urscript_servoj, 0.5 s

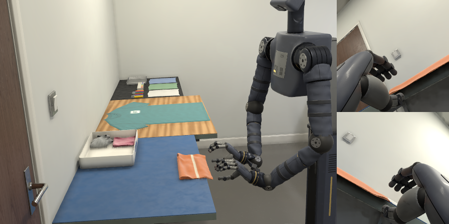R joints 12 13 -84 58 -97 -97 133, 425 -85 4, 96 -10 -24, 24 -3 97, 38, tips 15 20 124, 21 74 125, 4 73 125, -12 74 121, -28 76 109. L joints 0 19 -53 62 -131 -73 154, 450 124 3, 96 -14 -25, -24 3 -97, 38, tips 15 -20 124, 21 -73 125, 4 -73 125, -13 -74 121, -28 -76 109. Torso joints 791. Base. Camera 888 1752 748, -13 -96 -26, -99 15 -6
servoj([0.2014, 0.2304, -1.4640, 1.0182, -1.6965, -1.6912, 2.3293]) # right
rq_move(153) # right
set_thumb([0.015, 0.020, 0.124]) # right
set_index([0.021, 0.074, 0.125]) # right
set_middle([0.004, 0.073, 0.125]) # right
set_ring([-0.012, 0.074, 0.121]) # right
set_little([-0.028, 0.076, 0.109]) # right
servoj([-0.0033, 0.3264, -0.9187, 1.0773, -2.2852, -1.2730, 2.6797]) # left
rq_move(154) # left
set_thumb([0.015, -0.020, 0.124]) # left
set_index([0.021, -0.073, 0.125]) # left
set_middle([0.004, -0.073, 0.125]) # left
set_ring([-0.013, -0.074, 0.121]) # left
set_little([-0.028, -0.076, 0.109]) # left
set_torso([0.791])
set_base([0.000, 0.000, 0.0000])

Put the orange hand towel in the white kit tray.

servoj([0.2587, 0.2131, -1.4350, 0.9580, -1.6705, -1.6388, 2.3616]) # right
rq_move(154) # right
set_little([-0.028, 0.075, 0.109]) # right
servoj([0.0865, 0.2829, -0.9192, 0.9909, -2.2666, -1.2434, 2.7051]) # left
set_little([-0.027, -0.076, 0.109]) # left
set_base([0.000, 0.000, 0.0001])
